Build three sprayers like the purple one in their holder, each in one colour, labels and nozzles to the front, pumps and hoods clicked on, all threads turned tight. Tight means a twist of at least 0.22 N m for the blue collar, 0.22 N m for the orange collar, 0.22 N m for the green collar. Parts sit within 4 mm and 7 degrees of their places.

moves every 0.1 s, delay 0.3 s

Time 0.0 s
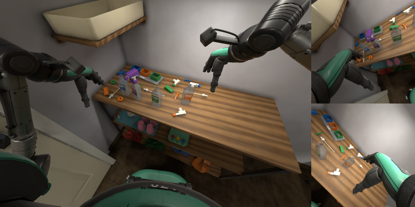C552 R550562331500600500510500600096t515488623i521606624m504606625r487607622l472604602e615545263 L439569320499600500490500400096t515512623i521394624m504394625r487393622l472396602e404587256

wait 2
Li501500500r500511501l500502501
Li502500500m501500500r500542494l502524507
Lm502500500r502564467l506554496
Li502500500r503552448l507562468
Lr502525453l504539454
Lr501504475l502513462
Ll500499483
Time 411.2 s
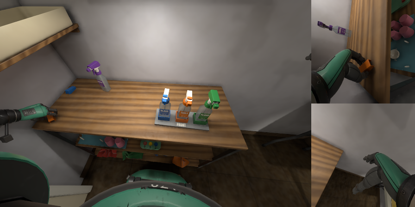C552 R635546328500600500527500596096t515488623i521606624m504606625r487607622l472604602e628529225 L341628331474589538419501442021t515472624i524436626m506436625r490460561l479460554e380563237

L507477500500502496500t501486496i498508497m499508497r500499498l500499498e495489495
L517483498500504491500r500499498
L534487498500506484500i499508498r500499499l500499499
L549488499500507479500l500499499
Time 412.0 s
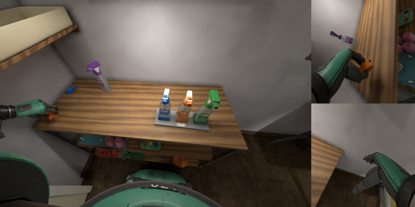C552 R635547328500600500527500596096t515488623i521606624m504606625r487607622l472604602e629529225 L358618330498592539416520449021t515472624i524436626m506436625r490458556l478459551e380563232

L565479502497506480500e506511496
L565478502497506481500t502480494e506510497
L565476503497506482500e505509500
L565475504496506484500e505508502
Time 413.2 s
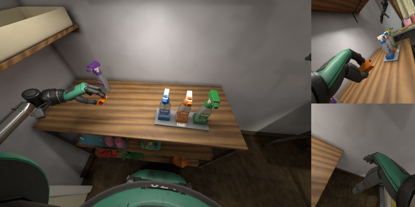C552 R635547328500600500527500596096t515488623i521606624m504606625r487607622l472604602e628529225 L435590332563575518434565461021t515472624i523436626m507436625r490457556l478458550e383570234

L563464503499507505500
L563464503501508508500
L563465502503509511500
L564467501504509514500
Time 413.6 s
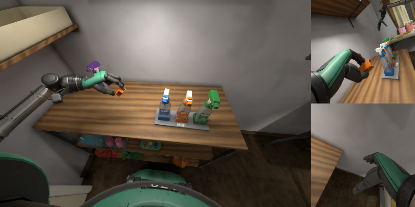C552 R635546328500600500527500596096t515488623i521606624m504606625r487607622l472604602e628529225 L464575334565575507431563465021t515472624i523436626m507436625r490457556l478458550e383565251

L566470498506510518500
L569473496508511522500
L572478493511513526500
L574485491514515530500
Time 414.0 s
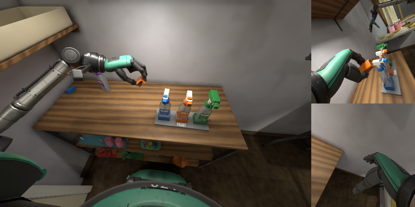C552 R635546328500600500527500596096t515488623i521606624m504606625r487607622l472604602e629529225 L490562334552586502417551477021t515472624i523436626m507436625r490457556l478458550e394562275

L573499487517516532500e579458552
L568511485518516532500e579458536
L551519487516513526500
L533521491512509519500
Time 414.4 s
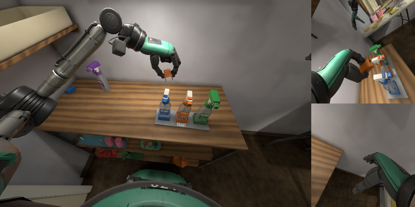C552 R635546328500600500527500596096t515488623i521606624m504606625r487607622l472604602e629529225 L517555331517598509402518500021t515472624i523436626m507436625r490457556l478458550e422550301

L517526495509506512500
L510526497506505508500
L505518498503503504500t502482495i499509497m499508497
Lt501486496i500508497m499507497
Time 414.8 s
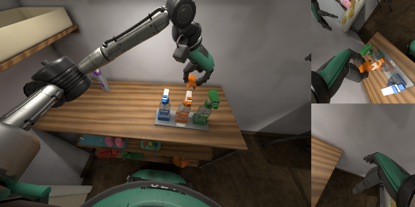C552 R635547328500600500527500596096t515488623i521606624m504606625r487607622l472604602e628529225 L535563327487595527403482516021t515472624i523436626m507436625r490457556l478458550e442542307

hold
hold
L500503500502499499500i499507498
L500507500503499498500
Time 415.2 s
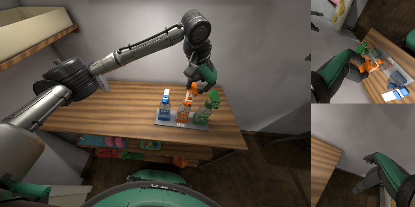C552 R635547328500600500527500596096t515488623i521606624m504606625r487607622l472604602e628529225 L537569327483594531405476519021t515472624i524436625m506436625r490457556l478458550e444543306

L500509499
L500507499
L498504500
L496501501500500498500
